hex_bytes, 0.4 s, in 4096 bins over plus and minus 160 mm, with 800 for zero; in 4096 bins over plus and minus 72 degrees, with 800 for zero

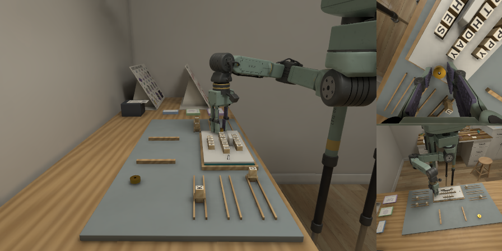R 120 282 877, 0 100 0, -84 0 -54, 34. Base. Camera 340, 0 30 95, 100 2 0

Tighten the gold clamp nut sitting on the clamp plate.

7FD7FE7FB8017FE3BEB7D800800800
